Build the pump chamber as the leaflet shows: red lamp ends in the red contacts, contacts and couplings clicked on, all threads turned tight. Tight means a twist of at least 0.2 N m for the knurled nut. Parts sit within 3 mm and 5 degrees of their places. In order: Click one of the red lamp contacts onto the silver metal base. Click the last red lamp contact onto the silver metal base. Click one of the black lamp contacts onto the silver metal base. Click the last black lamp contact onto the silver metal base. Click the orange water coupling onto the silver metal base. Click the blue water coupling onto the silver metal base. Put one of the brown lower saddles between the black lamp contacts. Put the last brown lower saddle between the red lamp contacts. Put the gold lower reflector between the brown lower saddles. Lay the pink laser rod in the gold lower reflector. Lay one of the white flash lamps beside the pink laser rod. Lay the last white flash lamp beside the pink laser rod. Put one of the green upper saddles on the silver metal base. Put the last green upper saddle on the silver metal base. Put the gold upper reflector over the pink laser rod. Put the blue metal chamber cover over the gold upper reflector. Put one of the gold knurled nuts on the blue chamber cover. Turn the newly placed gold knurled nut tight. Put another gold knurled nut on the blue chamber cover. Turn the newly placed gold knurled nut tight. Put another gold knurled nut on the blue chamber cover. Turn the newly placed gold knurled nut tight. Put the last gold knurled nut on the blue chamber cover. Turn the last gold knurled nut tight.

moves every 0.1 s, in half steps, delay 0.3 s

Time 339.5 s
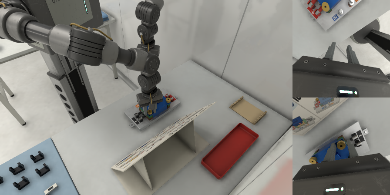C547 R498683394500600499413500450035e450578375 L497660452500600500402500518036e524564499

R500498500500404500500e500498500
R501498502500426500500
R500500500500452500465e497500499
R500500500500478500500
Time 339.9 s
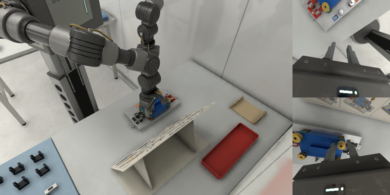C547 R498683394500600499470499405035e450578375 L497660452500600500402500518036e524564499

hold
hold
hold
hold
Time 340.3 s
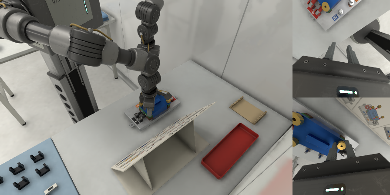C547 R498683393500600499492499400023e451578375 L497660452500600500402500518036e524564499

R499500503502506499500
R499500503502542499500
R499500503500582500500
R499500503500602500500
R499500503500606500500
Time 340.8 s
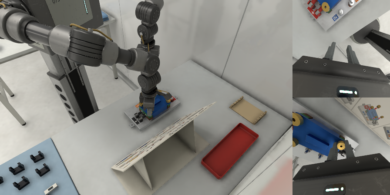C547 R498683393500600499486499401023e450579374 L497660452500600500402500518036e524564499

R499500503500604500500
R499500503502604499500
R499500503500606500500e494522497
R499498503500606500500
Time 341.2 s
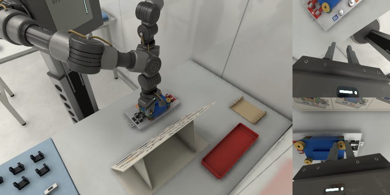C547 R498683393499600499424499435023e449585372 L497660452500600500402500518036e524564499

R499498503500606500500
R499498503499604498500e493522495
R499498503499606498500e499508498
R499498503500606500500e500498500
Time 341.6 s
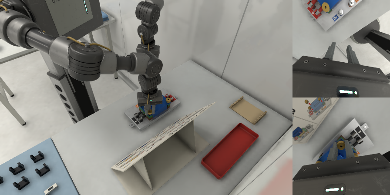C547 R497683393499600500400499507023e447590371 L497660452500600500402500518036e524564499

R499498503500606500500e497500499
R499498503500604500500e500498500
R499498503499604498500e499500498
R499498503499596498500e502498499
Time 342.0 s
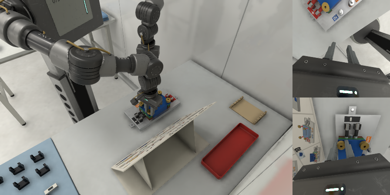C547 R497683393499600500434500575023e447592371 L497660452500600500402500518036e524564499

R499498503500562500500
R499498503500524500500
hold
hold
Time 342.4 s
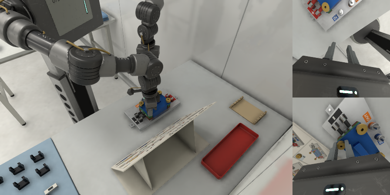C547 R497683393500600500499500600023e447591371 L497660452500600500402500518036e524564499

R499498503500534500500
R499498503500562500500
R499498503500548500500
R499498503500520500500
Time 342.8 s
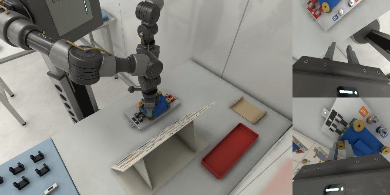C547 R498683393500600500506500600023e447592371 L497660452500600500402500518036e524564499

hold
hold
R501498502500534500500
R501498502500562500500
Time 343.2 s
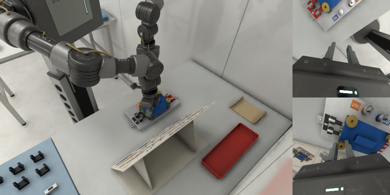C547 R497683393499600500532501595023e446594371 L497660452500600500402500518036e524564499

R499498503500548500500
R499498503502520499500
hold
hold
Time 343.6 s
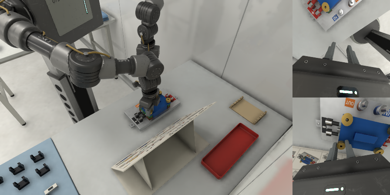C547 R497683394499600500556501583025e446595371 L497660452500600500402500518036e524564499

R500500500500500500512
hold
hold
hold
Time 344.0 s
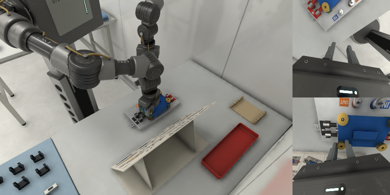C547 R497683394499600500559500581024e446596371 L497660452500600500402500518036e524564499

R500500500
hold
hold
hold
R500486500e500486496
